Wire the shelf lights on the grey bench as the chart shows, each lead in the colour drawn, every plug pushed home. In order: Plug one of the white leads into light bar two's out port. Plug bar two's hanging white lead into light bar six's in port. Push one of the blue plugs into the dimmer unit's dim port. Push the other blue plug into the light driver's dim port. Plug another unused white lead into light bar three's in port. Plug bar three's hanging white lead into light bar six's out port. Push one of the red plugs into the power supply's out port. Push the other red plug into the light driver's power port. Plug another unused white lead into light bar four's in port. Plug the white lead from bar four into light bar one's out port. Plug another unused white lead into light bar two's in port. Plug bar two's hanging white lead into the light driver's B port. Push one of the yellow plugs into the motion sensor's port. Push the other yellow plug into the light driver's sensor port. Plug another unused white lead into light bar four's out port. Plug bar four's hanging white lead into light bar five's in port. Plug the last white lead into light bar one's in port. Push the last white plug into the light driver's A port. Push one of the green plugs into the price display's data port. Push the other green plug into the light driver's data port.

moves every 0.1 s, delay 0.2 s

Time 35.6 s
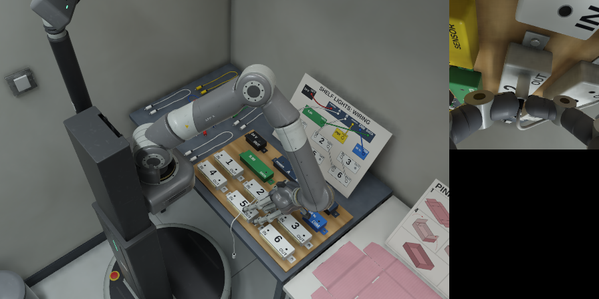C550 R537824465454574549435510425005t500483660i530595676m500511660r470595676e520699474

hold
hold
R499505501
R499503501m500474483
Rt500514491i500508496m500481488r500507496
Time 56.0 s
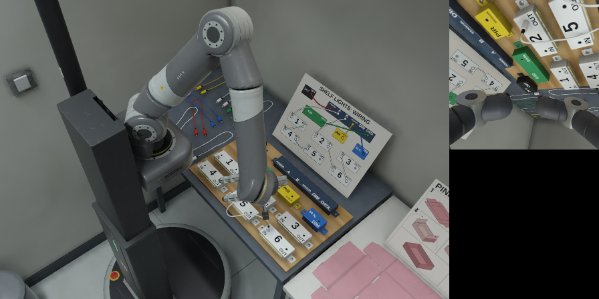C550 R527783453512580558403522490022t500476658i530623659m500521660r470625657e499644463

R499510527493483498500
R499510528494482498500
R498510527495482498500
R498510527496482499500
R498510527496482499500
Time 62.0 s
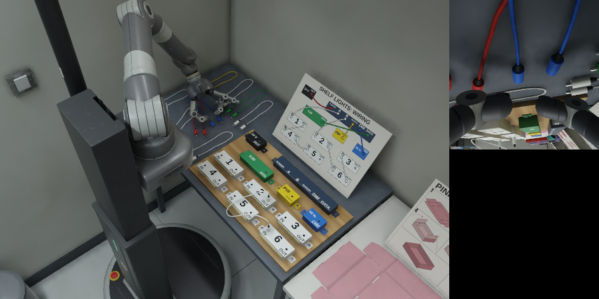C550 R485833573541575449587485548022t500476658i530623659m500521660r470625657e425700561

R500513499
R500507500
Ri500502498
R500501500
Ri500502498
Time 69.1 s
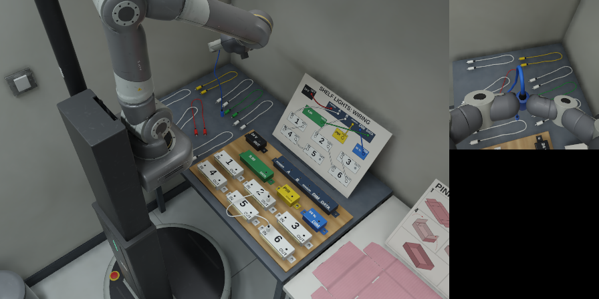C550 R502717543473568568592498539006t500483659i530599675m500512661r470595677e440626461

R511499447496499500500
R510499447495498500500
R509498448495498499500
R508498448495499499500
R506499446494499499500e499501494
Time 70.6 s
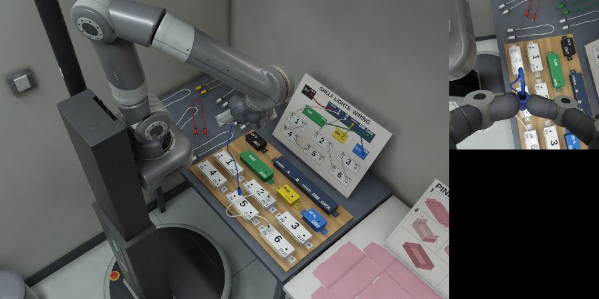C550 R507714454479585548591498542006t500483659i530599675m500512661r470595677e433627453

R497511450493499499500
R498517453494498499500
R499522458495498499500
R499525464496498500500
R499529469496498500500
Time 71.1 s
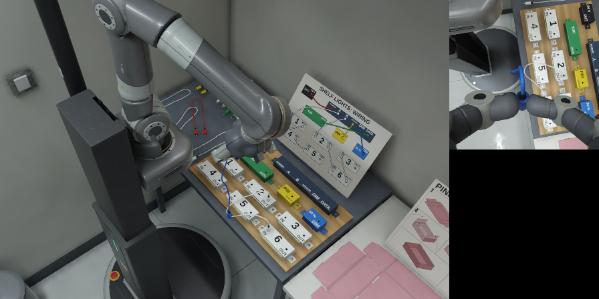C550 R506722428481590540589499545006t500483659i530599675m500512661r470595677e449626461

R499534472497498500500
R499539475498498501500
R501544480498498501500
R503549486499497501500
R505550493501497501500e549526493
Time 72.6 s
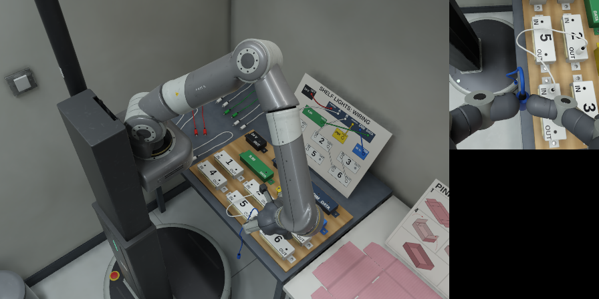C550 R529786421470581551586500551006t500483659i530599675m500512661r470595677e521668457

R547515520506502503500e518532495
R548514521506503503500e517533494
R548514521506503503500e515534492
R545516520506503503500e513536490
R540520518505503502500e513539490
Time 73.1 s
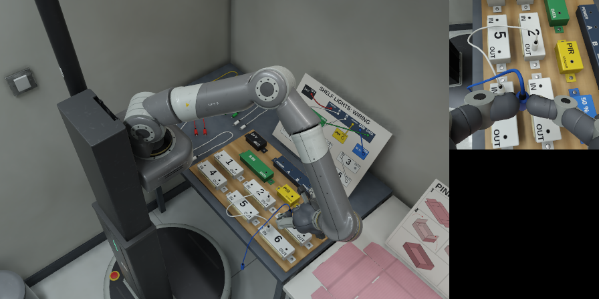C550 R556794432467572561588500548006t500483659i530599675m500512661r470595677e530686452

R534523515505502502500
R528521513504502502500
R525517511503502501500
R524512511503502501500
R521511510503502501500
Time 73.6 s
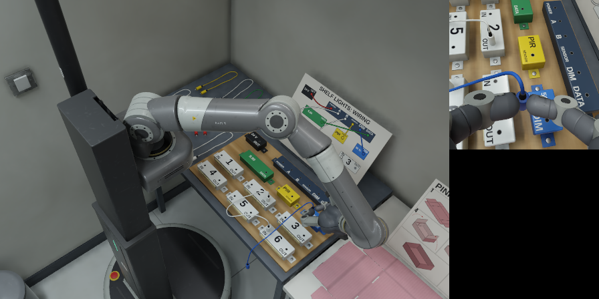C550 R574805440465565568589500545006t500483659i530599675m500512661r470595677e535706446

R515515508502501501500
R509515505
R504509503
Rt500516490m500475483
R499500500t500512492i500498500m500480487r500498500
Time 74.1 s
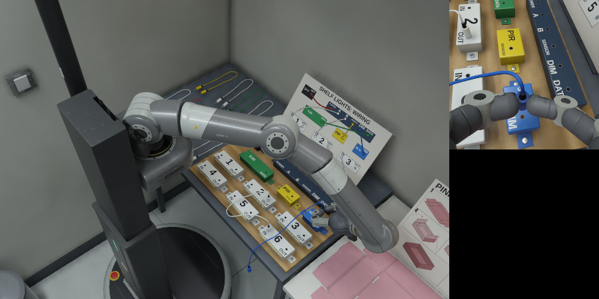C550 R581811443465562570590500544006t500483659i530599675m500512661r470595677e535718443

Rt500509495i500498501m500485491r500497501
Rt500508495i500498501m500486492
R500503500i500497501r500501500
R500508500i500499500
R500508500
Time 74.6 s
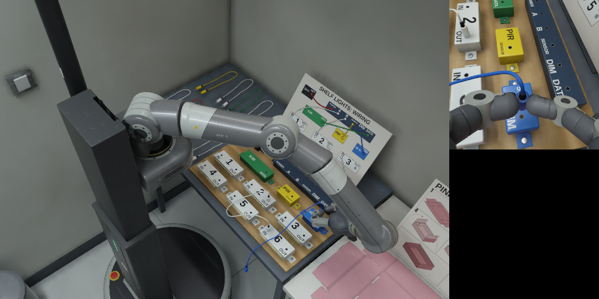C550 R581811443465562570590500544006t500483659i530596676m500512661r470592677e535718443

Ri500499500r500501499
R500500500
hold
hold
hold
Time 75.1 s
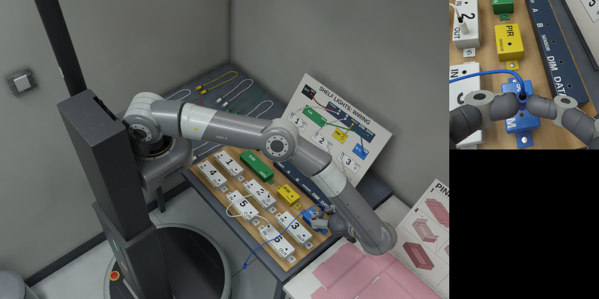C550 R581813443465562570590500544006t500483659i530594677m500512661r470594676e535720443

hold
hold
hold
hold
hold
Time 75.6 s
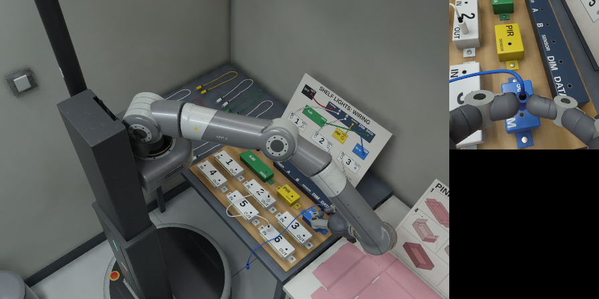C550 R581813443465562570590500544006t500483659i530593677m500512661r470594676e535720443

hold
hold
hold
R500513500501500500500
R501524500501501501500
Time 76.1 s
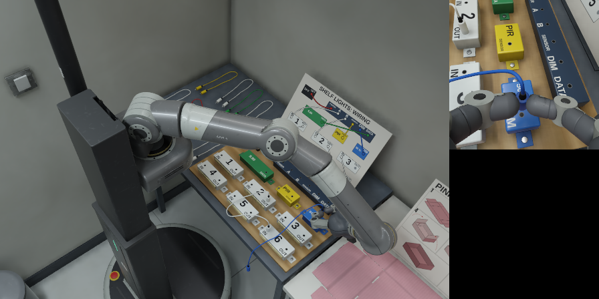C550 R581813443465562570590500544006t500483659i530593677m500512661r470594676e535720443

R500521499501501501500t500509495i500501500m500485491
R500511500
R500506500m500486492
R500505500t500508495
R500505500
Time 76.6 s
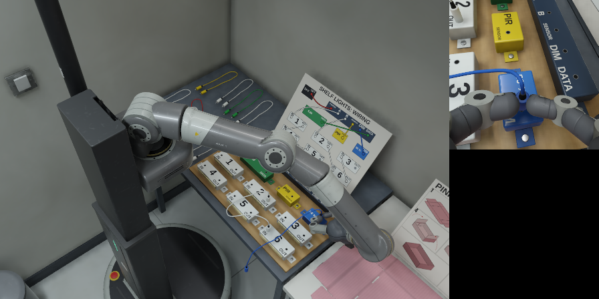C550 R581822443465561571590500544006t500483659i530595677m500512661r470594676e534729440

R500503500
R500502500
hold
Rt500510494m500484490
Rt500511493m500481488
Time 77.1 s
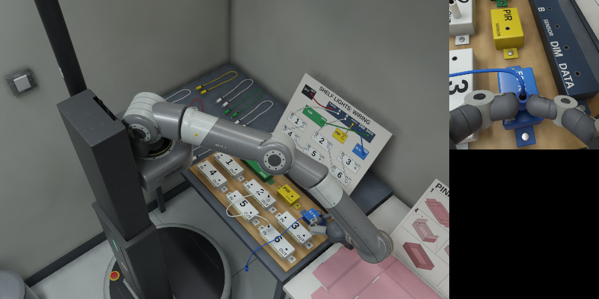C550 R582823443466561571590500543006t500483659i530595677m500512661r470594676e534730439

Rt500513492m500479486
Rt500514491m500477484
Rt500515490m500476483
Rt500517489m500474481
R499503501
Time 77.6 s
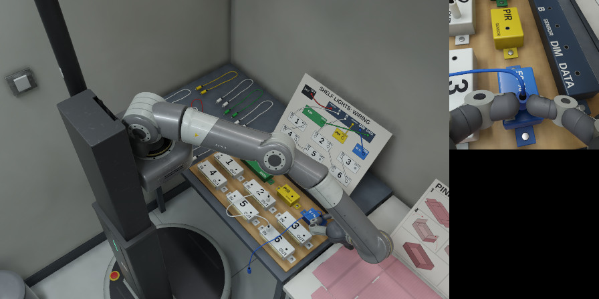C550 R582823443466561571590500543006t500483659i530595677m500512661r470594676e534730439

R499504501
R500505501
R500506501
R499506501e501507503
R499507501
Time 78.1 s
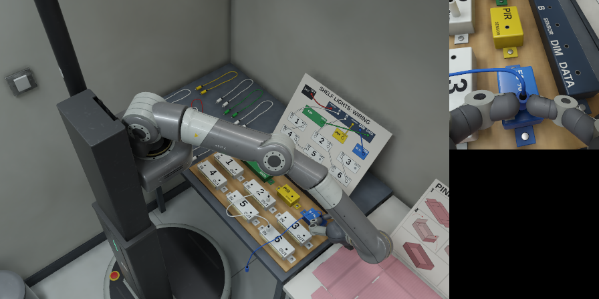C550 R582824443466561571590500543006t500483659i530595677m500512661r470594676e534731439

R499508501
R498508501
R499508501
R499507501
hold
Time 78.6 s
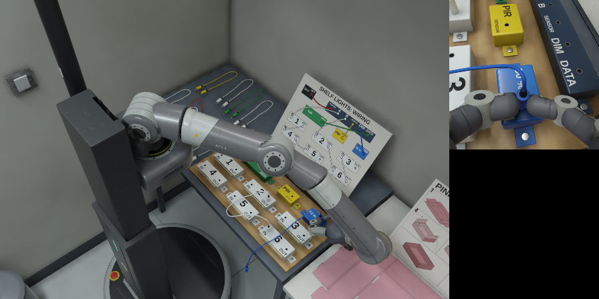C550 R582826443466561571590500543006t500483659i530595677m500512661r470594676e534733440

hold
hold
hold
hold
R499505501
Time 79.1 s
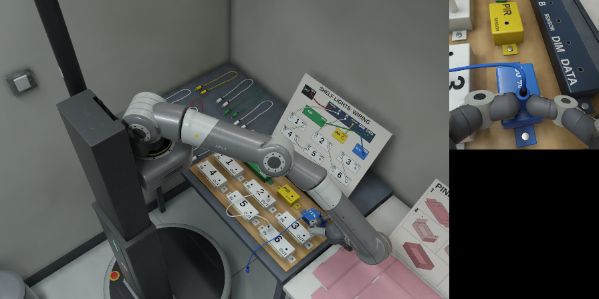C550 R582826443466561571590500543006t500483659i530595677m500512661r470594676e534734440

hold
R499505501
hold
hold
R499503500
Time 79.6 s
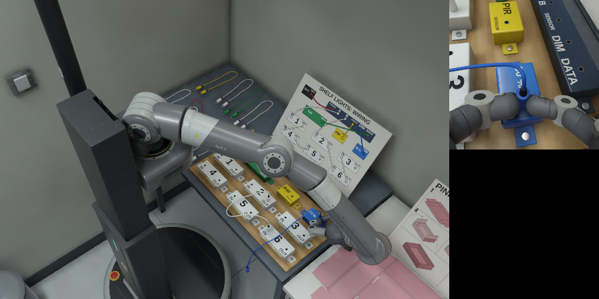C550 R582827443466561571590500543006t500483659i530595677m500512661r470594676e534734440

R500502500t500513492m500479487
Rt500504497m500492496
Rt500499500m500501500
Rt500498500m500502500
Rt500496500m500504500
Rt500495500m500505500
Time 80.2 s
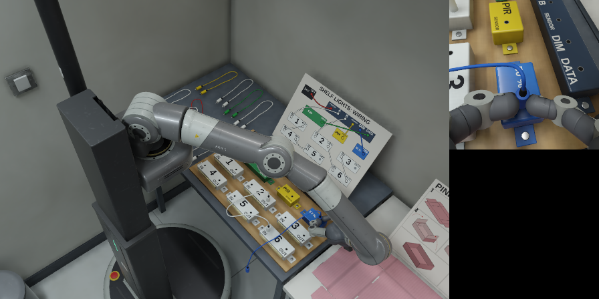C550 R582827443465561571590500543006t500483658i530595677m500512661r470594676e534734439

Ri500515492m500507500r500514493
Ri500520488m500505499r500517491
Ri500521487r500517490
Ri500516489r500516489
Ri500511492r500513490
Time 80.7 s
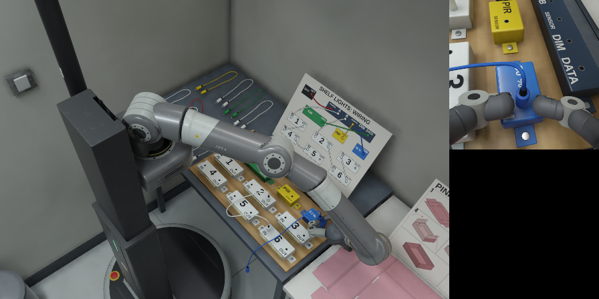C550 R582827443466561571590500543018t500478658i530609668m500520660r470607670e534734439

Ri500506494r500510492
Rt500501500i500503497r500506495
Ri500503497m500499500
hold
R500498500t500498500m500502500
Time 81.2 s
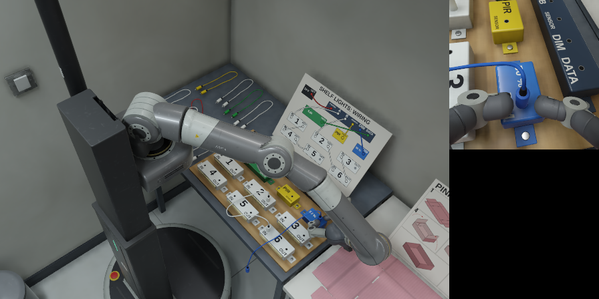C550 R582827443466561571590500543019t500478658i530621661m500520660r470624657e534734439

R500489498i500505496m500502500
R502478495
R505467488i500503497
R506462480498499501500t500496499m500504500
R500467470494496501500
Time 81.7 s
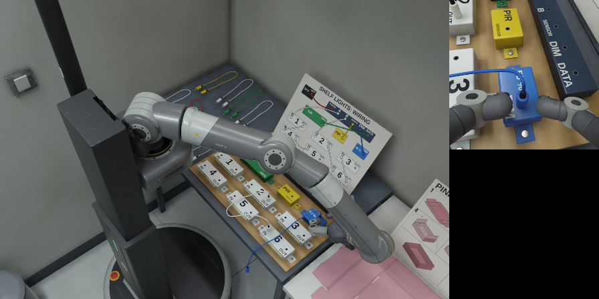C550 R583818440466561571590500543022t500476658i530625657m500521660r470625657e534728439

R491477463489492502500
R486485459486491503500t500498500
R483490458485490504500
R482492457485489504500e501494503
R483493458485489505500e501498505
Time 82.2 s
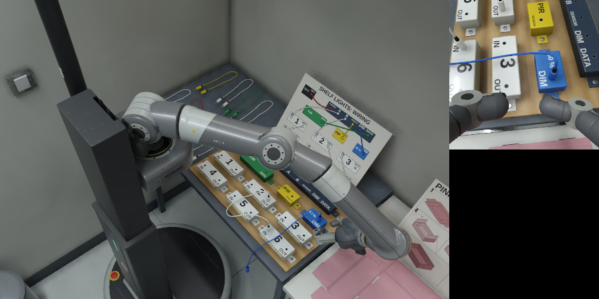C550 R578806419455573552584513553029t500473657i530625656m500525660r470625657e533719435

R482493459485489505500
R482494458485488505500
R482493457485488506500
R483493458485489507500
R483494458485489507500
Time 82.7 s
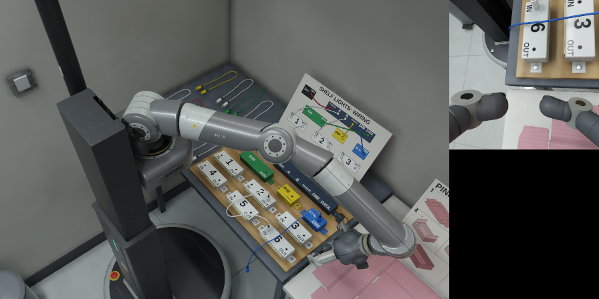C550 R567802395441578520569537562029t500472658i530625656m500525660r470625657e534717437

R482495458485489508500
R482494458486489508500
R483494457486489508500e502508507
R482494457486489509500e502511509
R482495458486489510500
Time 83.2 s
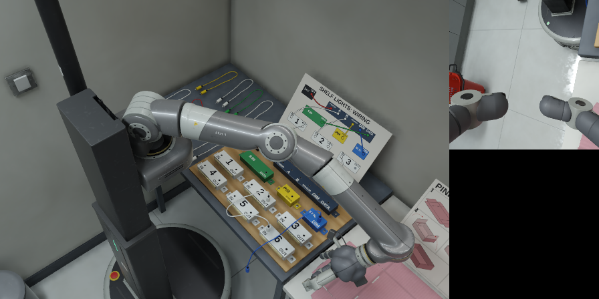C550 R557798371429570488550562561030t500472658i530625656m500525660r470625657e534719439

R483495458486489510500
R482495457486490510500
R483495457487490510500
R484494456487489510500
R487493456489487510500
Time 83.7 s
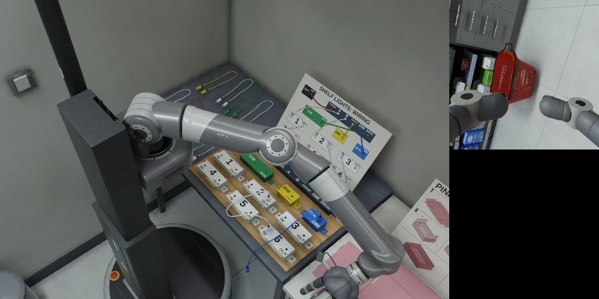C550 R547794346423549459526583550030t500472658i530625656m500525660r470625657e535726440

R492492457492485509500
R499490461495483508500
R505488467498481506500
R510487471500481506500
R512488473501481506500
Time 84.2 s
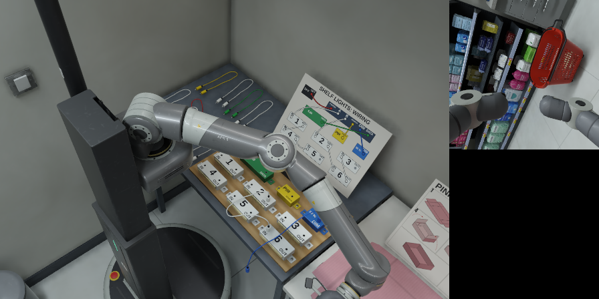C550 R544788323432531434500591542030t500472658i530625656m500525660r470625657e535729441

R513489473500481507500e503496512
R513488474499482508500
R512488475497483509500
R512489474496483510500
R512489473496484511500
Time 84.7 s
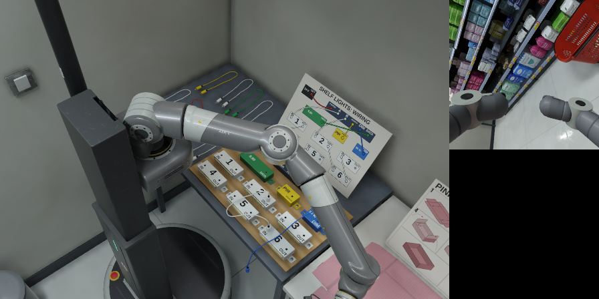C550 R551781308452521415473589537030t500472658i530625656m500525660r470625657e536727444

R512489474495485511500
R512489474493486512500
R512490474492487513500
R511494474493488514500
R509498475495489514500
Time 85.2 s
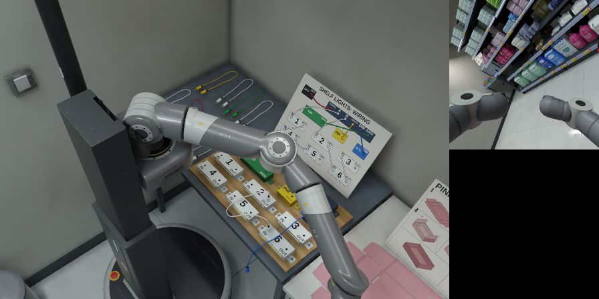C550 R557774293473503404446582518030t500472658i530625656m500525660r470625657e534736441

R505508479500489515500
R501519483505490515500
R498527488509492514500
R495531492512493512500
R493532493513492511500
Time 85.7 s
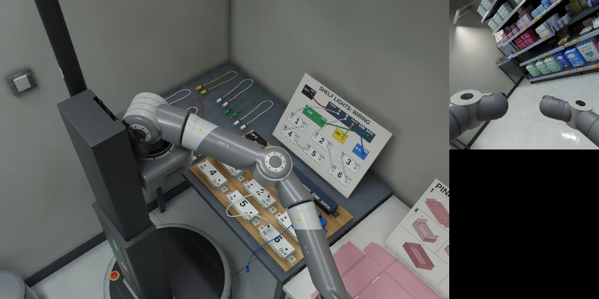C550 R560780282490502401424564509030t500472658i530625656m500525660r470625657e531742436

R493531494513491511500
R493531495513491511500
R492530496513491511500
R488525500514491510500
R483520506515492508500
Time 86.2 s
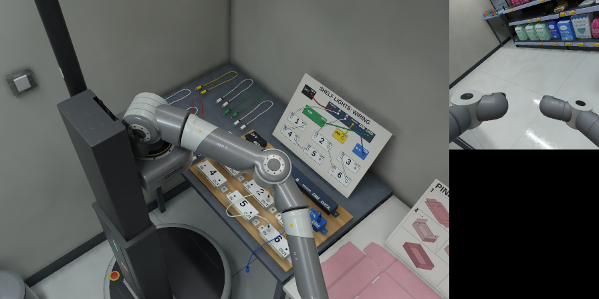C550 R556798278503525403410544509030t500472658i530625656m500525660r470625657e531742433

R478514513516494507500
R475509519518496506500e506465500
R472504523519498505500e504444496
R470501526519499505500
R469500529519500505500e493430486
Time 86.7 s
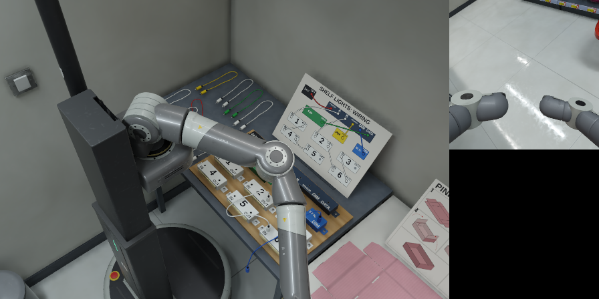C550 R544806287507554416405529511030t500472658i530625656m500525660r470625657e533729435

R469499530519500504500
R469498529520501504500
R468498529520501504500
R468497528520501504500
R469498528520501505500
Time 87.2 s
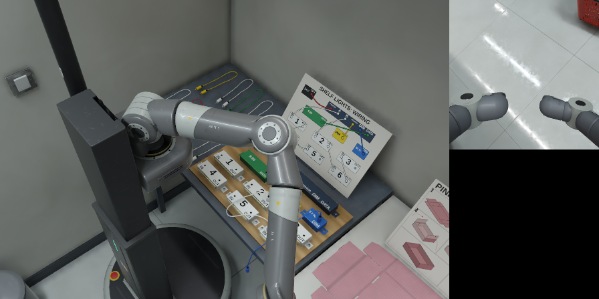C550 R527806304502580440403517519030t500472658i530625656m500525660r470625657e529701431

R471499529519501504500
R474500530519501502500
R477500532520501500500
R480501535520501498500
R485502537519502496500
